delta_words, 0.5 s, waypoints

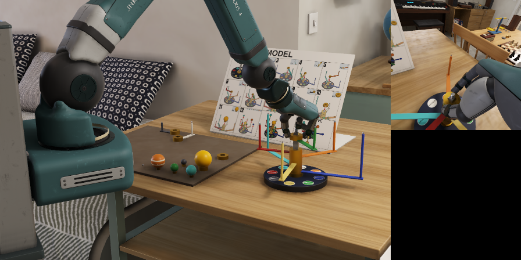R 240 426 1377, -4 87 50, 100 7 -4, 16, tips 15 24 124, 16 65 125, 7 45 62. Base. Camera 1372, -1 29 96, 100 3 0

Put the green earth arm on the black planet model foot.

R down 26 near 1 tipaway 0 close 15t501517496i502484495m500500500 B500500500
